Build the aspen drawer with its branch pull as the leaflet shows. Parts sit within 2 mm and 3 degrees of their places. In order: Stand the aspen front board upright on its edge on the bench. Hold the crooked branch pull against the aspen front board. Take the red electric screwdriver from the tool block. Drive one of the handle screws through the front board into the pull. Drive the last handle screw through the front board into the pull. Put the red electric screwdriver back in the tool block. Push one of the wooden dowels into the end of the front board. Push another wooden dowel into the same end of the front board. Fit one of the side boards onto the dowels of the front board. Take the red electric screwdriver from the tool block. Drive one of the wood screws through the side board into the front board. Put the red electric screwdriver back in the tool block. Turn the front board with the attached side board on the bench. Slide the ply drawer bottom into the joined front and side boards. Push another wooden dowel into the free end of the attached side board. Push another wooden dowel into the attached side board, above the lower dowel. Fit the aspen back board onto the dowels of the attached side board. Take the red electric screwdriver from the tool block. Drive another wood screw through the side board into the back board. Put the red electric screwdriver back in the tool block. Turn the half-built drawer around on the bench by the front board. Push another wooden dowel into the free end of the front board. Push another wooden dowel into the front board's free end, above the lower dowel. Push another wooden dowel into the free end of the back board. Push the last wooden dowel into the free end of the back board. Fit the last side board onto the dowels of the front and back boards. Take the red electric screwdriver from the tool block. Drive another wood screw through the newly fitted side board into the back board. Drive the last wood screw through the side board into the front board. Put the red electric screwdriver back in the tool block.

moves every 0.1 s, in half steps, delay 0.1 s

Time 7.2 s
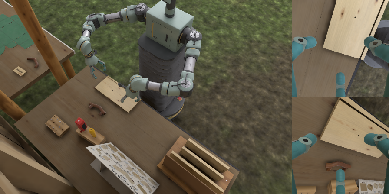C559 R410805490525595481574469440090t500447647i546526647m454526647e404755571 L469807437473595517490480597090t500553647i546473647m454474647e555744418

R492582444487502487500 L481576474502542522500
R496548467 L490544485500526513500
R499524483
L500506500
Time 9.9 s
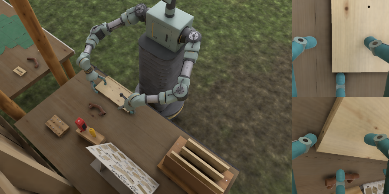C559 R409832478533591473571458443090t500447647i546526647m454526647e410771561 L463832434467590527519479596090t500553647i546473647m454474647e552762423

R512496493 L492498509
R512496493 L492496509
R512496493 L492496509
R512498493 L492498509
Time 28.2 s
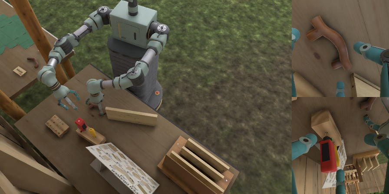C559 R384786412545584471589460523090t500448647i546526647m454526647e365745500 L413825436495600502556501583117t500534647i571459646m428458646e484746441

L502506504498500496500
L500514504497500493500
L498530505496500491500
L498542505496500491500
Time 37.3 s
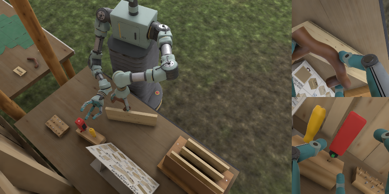C559 R407802401464500407407500536099t500466647i561535647m441534648e400810520 L462792425500600500556500583085t500503643i560460647m435459647e531719432

Ri510505499m490506499
Ri509505498m493504499
hold
Rm498501499
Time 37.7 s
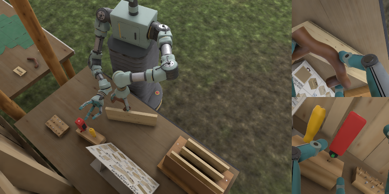C559 R407802401464500407407500536117t500466647i574543645m430540647e400810520 L462792425500600500556500583085t500503643i560460647m435459647e531719432

Ri501501499
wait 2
R495496494
R489496481
R482496462
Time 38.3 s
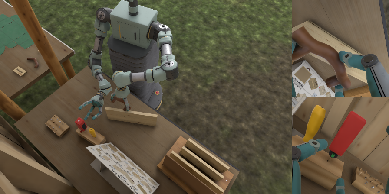C559 R407802401464500407407500536120t500466647i576544644m429541647e400810520 L462792425500600500556500583085t500503643i560460647m435459647e531719432

R477496447
R473496438 L499498503
R475496437
R476496445
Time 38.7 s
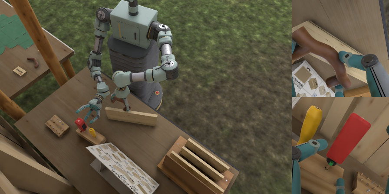C559 R404802393464500407407500536120t500466647i576544644m429541647e401807515 L462792425500600500556500583085t500503643i560460647m435459647e531719432

R482496457
R486496471
R492496482
hold
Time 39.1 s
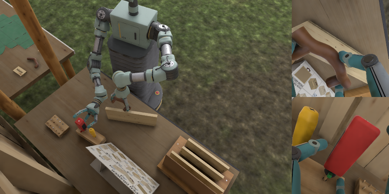C559 R401802386464500407407500536120t500466647i576544644m429541647e402802509 L462792425500600500556500583085t500503643i560460647m435459647e531719432

hold
hold
hold
Rt500511500i494496503m506496500
Rt500528497i487492504m515491503
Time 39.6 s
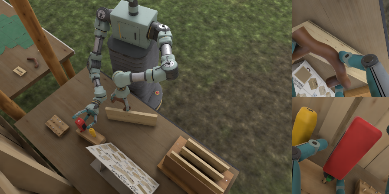C559 R401802385464500407407500536119t500467647i576544644m429541647e402801508 L462792425500600500556500583085t500503643i560460647m435459647e531719432

Rt500537486i471483509m532482506
Rt500538478i468482507m530483504
Rt500510498i469481504m528484501
Rt500527484i470479504m530479498
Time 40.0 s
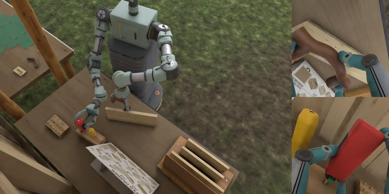C559 R401801384464499407407500536085t500488645i565541648m448533651e402801507 L462792425500600500556500583085t500503643i560460647m435459647e531719432

Rt500536470m528478498
Rt500539468i473481504m523481499
Ri473479504
R495500504500500500500t500534472i473475504m522476499
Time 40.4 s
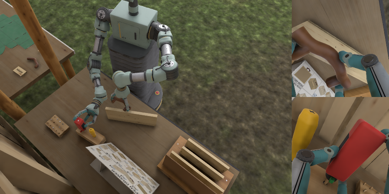C559 R401801384464499407407500536082t500490644i564543647m451535651e402801507 L462792425500600500556500583085t500503643i560460647m435459647e531719432

Ri474473505
Rt500533473m521475499
hold
hold
R495496504
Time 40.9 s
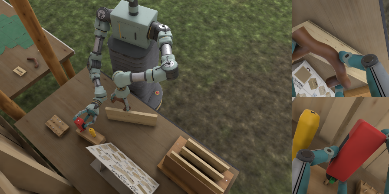C559 R401801384465499406406500535082t500490644i564543647m451535651e402801507 L462792425500600500556500583085t500503643i560460647m435459647e531719432

R494492505
R494484505
R494474505
R495460504
R500444504
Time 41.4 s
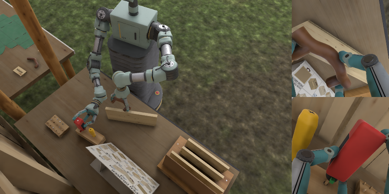C559 R400801384464500407407500536082t500490644i564543648m451535651e402801508 L462792425500600500556500583085t500503643i560460647m435459647e531719432

R500434504e480478485
R502426504
R499420503
R499420503
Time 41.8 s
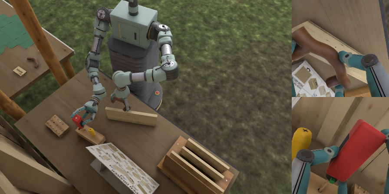C559 R400792385464500407407500536082t500490644i564543648m451535651e399799507 L462792425500600500556500583085t500503643i560460647m435459647e531719432

R492422506500502500500
R480430509500506500500
R451450518500514500500
R420472527498522501500
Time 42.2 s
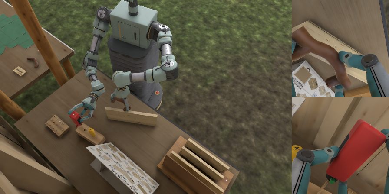C559 R399781385463500407407500537082t500490644i564543648m451535651e396795504 L462792425500600500556500583085t500503643i560460647m435459647e531719432

R389494536500530500500
R367508542500536500500
R357516547500540500500
R357520549500542500500
